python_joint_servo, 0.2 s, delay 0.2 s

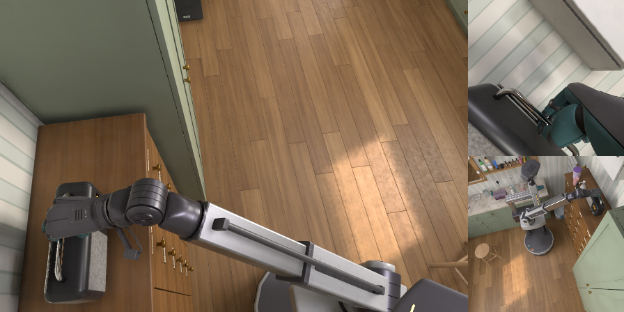R joints -67 126 262 24 -59 -26, 275 758 1520, 7 56 -83, -6 83 56, 0, tips 15 41 121, 23 55 121, 6 50 122, -8 28 64, -17 31 56. Torso joints 685. Camera 88 426 2205, 41 -7 -91, -15 -99 1
arm.servo_j([-1.169, 2.207, 0.262, 0.418, -1.028, -0.448])
arm.gripper.move(0.000)
arm.move_thumb(0.015, 0.041, 0.121)
arm.move_index(0.023, 0.055, 0.121)
arm.move_middle(0.006, 0.050, 0.122)
arm.move_ring(-0.008, 0.028, 0.064)
arm.move_little(-0.017, 0.031, 0.056)
torso.move(0.685)

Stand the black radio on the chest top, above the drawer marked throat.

arm.servo_j([-1.176, 2.201, 0.260, 0.407, -1.027, -0.447])
arm.move_thumb(0.020, 0.078, 0.097)
arm.move_index(0.020, 0.039, 0.115)
arm.move_middle(0.004, 0.034, 0.111)
arm.move_ring(-0.008, 0.028, 0.063)
arm.move_little(-0.017, 0.031, 0.057)
